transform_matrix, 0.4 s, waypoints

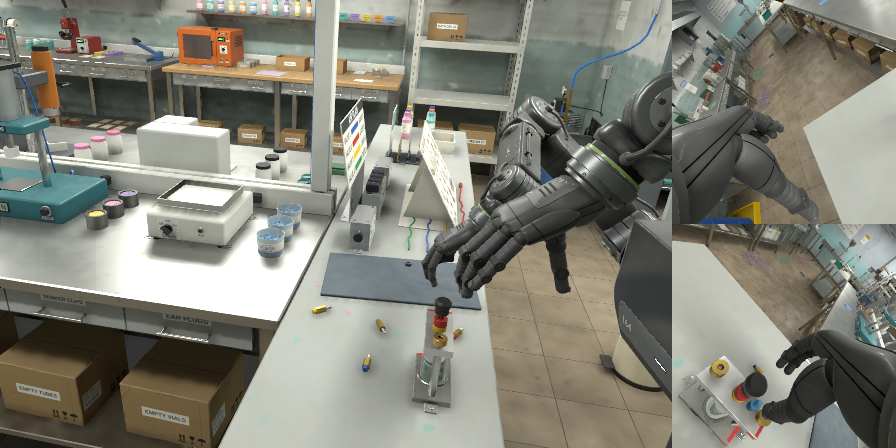R 456 -94 230, 0 0 -100, 100 1 0, 42, tips 11 11 105, 20 66 106, 6 66 106, -8 35 51, -18 33 46. L 486 301 455, 0 0 -100, -100 0 0, 81, tips 13 10 103, 18 -89 104, 3 -90 105, -11 -90 102, -24 -88 86. Base. Camera 665 771 719, 0 -91 -41, -100 -3 5
right matrix: -0.011 1.000 -0.001 0.456 1.000 0.011 -0.002 -0.094 -0.002 -0.001 -1.000 0.230; gripper: 0.042; thumb: 0.011 0.011 0.105; index: 0.020 0.066 0.106; middle: 0.006 0.066 0.106; ring: -0.008 0.035 0.051; little: -0.018 0.033 0.046
left matrix: 0.000 -1.000 -0.002 0.486 -1.000 0.000 -0.001 0.301 0.001 0.002 -1.000 0.455; gripper: 0.081; thumb: 0.013 0.010 0.103; index: 0.018 -0.089 0.104; middle: 0.003 -0.090 0.105; ring: -0.011 -0.090 0.102; little: -0.024 -0.088 0.086
base: 0.000 0.000 0.000

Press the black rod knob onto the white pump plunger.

right matrix: -0.011 1.000 -0.003 0.419 1.000 0.011 -0.003 -0.169 -0.003 -0.003 -1.000 0.256; gripper: 0.050; thumb: 0.012 0.007 0.105; index: 0.020 0.070 0.105; middle: 0.006 0.070 0.105; ring: -0.008 0.034 0.056; little: -0.018 0.033 0.047
left matrix: 0.000 -1.000 -0.002 0.486 -1.000 0.000 0.000 0.300 0.000 0.002 -1.000 0.455
